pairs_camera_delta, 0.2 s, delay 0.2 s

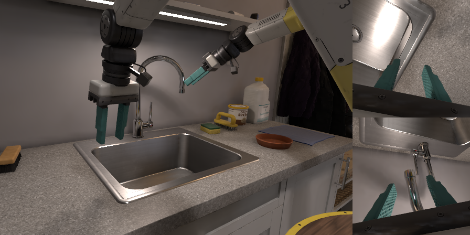R 61 -152 981, -73 55 41, -37 19 -91, 60. L -169 48 596, -19 92 34, -66 14 -74, 44. Camera 484, 3 -98 -21

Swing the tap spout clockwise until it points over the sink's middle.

R: position x=-39 y=+13 z=+18 rotation rx=+0.1 ry=+0.0 rz=+0.1 | L: position x=+0 y=+0 z=+0
